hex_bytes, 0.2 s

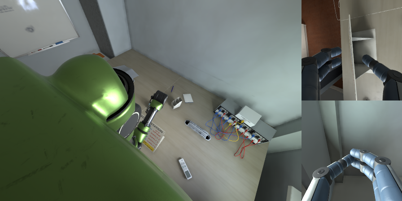R 669 352 -77, 69 -13 71, -70 11 71, 0, tips 0 -3 144, 12 6 146, -12 5 146. L -3 738 397, -51 86 -11, 68 47 56, 40, tips 0 29 145, 12 -28 147, -12 -28 147. Base. Head 50 55. Camera 1824, 0 82 57, 100 0 0

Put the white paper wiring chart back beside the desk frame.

800800800800800800FFF8008008008008008008008008009BD7DB7057D4AFF978AD5800800800800800800800800800800800800800800
